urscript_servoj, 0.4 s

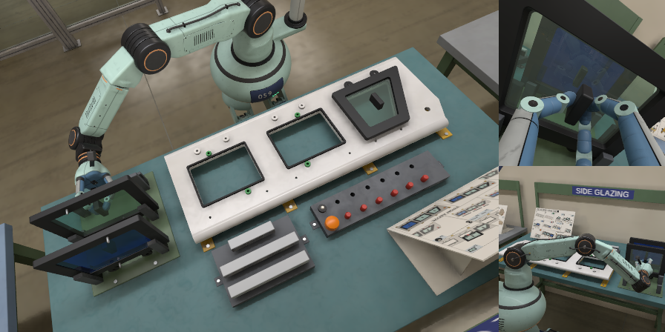R joints 78 68 59 106 85 -38, 345 -652 134, 100 -2 0, -2 -100 0, 9, tips 0 -17 145, 5 8 142, -6 8 142. Torso joints 232. Base. Camera 809 -328 866, -46 11 -88, 43 90 -11
servoj([1.3530, 1.1888, 1.0237, 1.8531, 1.4820, -0.6675])
rq_move(240)
set_thumb([0.000, -0.017, 0.145])
set_index([0.005, 0.008, 0.142])
set_middle([-0.006, 0.008, 0.142])
set_torso([0.232])
set_base([0.000, 0.000, 0.0000])

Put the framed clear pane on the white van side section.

servoj([1.3671, 1.0832, 1.0729, 1.8352, 1.4735, -0.6152])
rq_move(204)
set_thumb([0.000, 0.016, 0.123])
set_index([-0.022, -0.013, 0.114])
set_middle([0.023, -0.013, 0.113])
